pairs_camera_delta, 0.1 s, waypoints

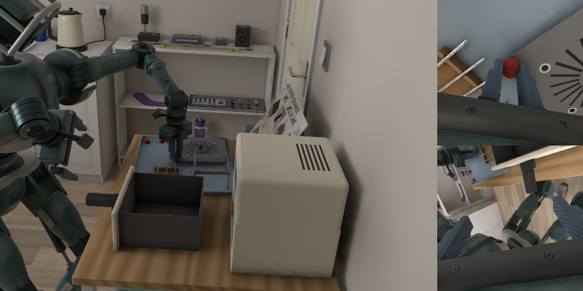R -327 15 1078, 13 33 94, -8 94 -32, 110. L -151 34 1648, -5 89 45, 72 -28 63, 20. Base. Camera 1587, 5 -90 -44

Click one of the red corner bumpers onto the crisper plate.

R: position x=+0 y=+0 z=+0 | L: position x=+0 y=+2 z=+1 rotation rx=+0.0 ry=-0.2 rz=-0.4 grip=-20 | base forward=+0 left=+0 turn_left=+0.0
